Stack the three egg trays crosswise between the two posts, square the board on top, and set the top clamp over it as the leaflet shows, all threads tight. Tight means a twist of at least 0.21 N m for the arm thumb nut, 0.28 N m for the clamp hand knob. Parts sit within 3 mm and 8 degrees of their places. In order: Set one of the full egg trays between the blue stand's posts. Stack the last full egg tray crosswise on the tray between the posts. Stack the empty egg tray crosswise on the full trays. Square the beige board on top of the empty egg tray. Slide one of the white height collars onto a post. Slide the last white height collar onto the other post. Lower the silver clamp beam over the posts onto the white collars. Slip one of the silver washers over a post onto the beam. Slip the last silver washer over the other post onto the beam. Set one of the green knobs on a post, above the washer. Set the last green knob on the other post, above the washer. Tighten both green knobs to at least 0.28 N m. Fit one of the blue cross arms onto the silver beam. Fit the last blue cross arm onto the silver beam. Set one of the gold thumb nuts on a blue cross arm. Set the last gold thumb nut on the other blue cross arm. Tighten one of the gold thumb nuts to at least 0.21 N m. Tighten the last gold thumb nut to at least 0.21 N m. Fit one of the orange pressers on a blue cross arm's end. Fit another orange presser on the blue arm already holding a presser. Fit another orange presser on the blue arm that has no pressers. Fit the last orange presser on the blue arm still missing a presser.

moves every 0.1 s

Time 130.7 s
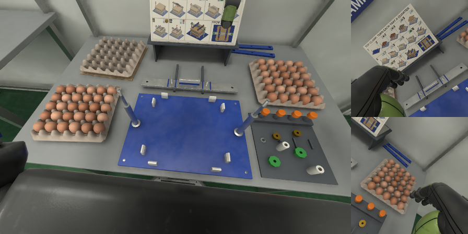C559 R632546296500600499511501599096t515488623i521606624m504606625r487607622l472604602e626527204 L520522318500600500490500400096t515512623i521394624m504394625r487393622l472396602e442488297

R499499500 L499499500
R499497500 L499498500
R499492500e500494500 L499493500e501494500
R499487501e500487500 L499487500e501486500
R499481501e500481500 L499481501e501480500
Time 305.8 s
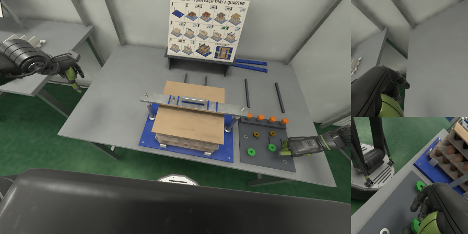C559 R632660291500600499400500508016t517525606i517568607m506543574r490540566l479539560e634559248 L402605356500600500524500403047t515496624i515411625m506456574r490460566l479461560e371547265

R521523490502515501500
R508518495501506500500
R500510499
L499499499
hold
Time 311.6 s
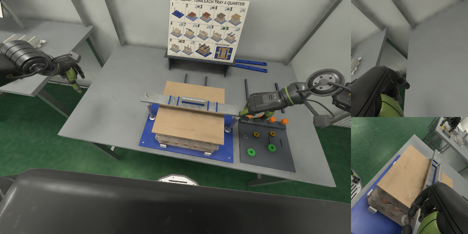C559 R569613316500600499402500518007t517529607i518558608m506544566r490542559l478541554e634549252 L402605356500600500524500403047t515496624i515411625m506456574r490460566l479461560e371547265

R439489522t499504498m500500498r500501498l500501498e482493551
R438489523e477491554
R439490523i501493496m500501498r500501498e471493554
R439490523
R438489523
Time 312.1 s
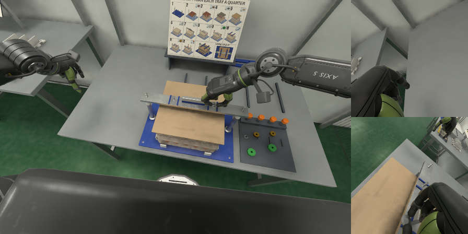C559 R535607329500600499402500518007t517529607i518558609m506545563r490543556l478542551e620545281 L402605356500600500524500403047t515496624i515411625m506456574r490460566l479461560e371547265

R439489523
R440489523
R440490523
R440490523
R439490523
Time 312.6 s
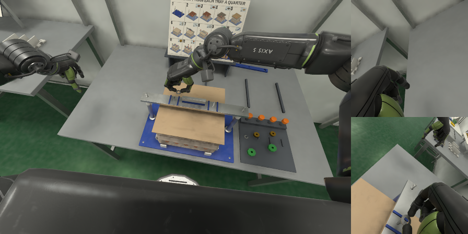C559 R502602342500600499402500518007t517529607i518558609m506545563r490543556l478542551e594542303 L402605355500600500524500403047t515496624i515411625m506456574r490460566l479461560e371547264

R440491523
R440494523
R442500523
R456514517
R472526511
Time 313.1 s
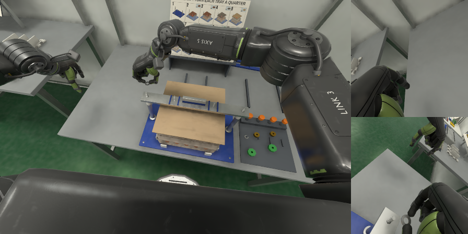C559 R473605353500600499402500518007t517529607i518558609m506545563r490543556l478542551e562545312 L403605355500600500524500403047t515496624i515411625m506456574r490460566l479461560e372547264

R490526506e483527500
R500521502e494526499
R503511500t498502498e498515499
Rt499500498i501495497m500499501r500499501
Rm500499502r500499502l501499502
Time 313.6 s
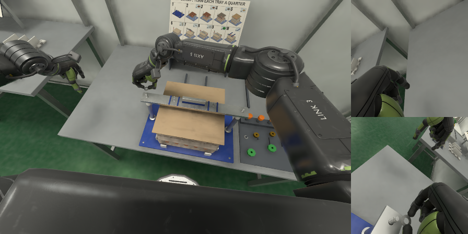C559 R471613355500600500402500518008t517529607i518558608m506545564r490543557l478542551e558555312 L403605355500600500524500403047t515496624i515411625m506456574r490460566l479461560e371547264

Rm500499503r500499503
Rm500499503l501499502
hold
R503499499
hold
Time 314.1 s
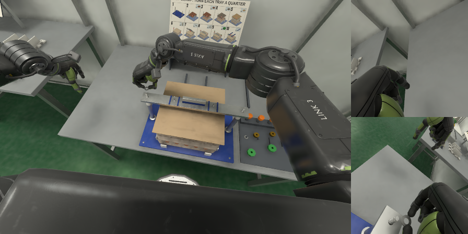C559 R471613355500600500402500518007t517528607i518557608m507544567r490542559l479540554e558555312 L403605355500600500524500403047t515496624i515411625m506456574r490460566l479461560e372547264

R502499498
hold
hold
hold
R501500495
R500502492
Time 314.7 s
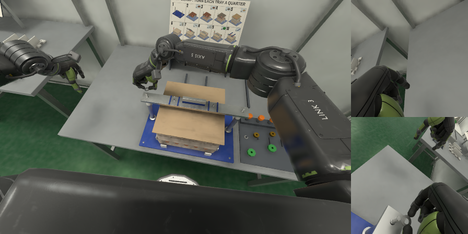C559 R471614354500600500402500518007t517528607i518557608m507543567r490542559l479540554e559555312 L403605355500600500524500403047t515496624i515411625m506456574r490460566l479461560e372547264

R500503490500500499500
R499503491
R499502495
R499503499e497507499
R499504501e495511499
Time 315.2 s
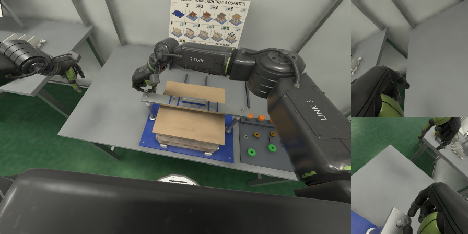C559 R471615352501600500402501518007t517528607i518557608m507543567r490542559l479540554e559555312 L403605355500600500524500403047t515496624i515411625m506456574r490460566l479461560e372547264

R499504501e494511499
R500503499e496508499
R502503498
hold
hold
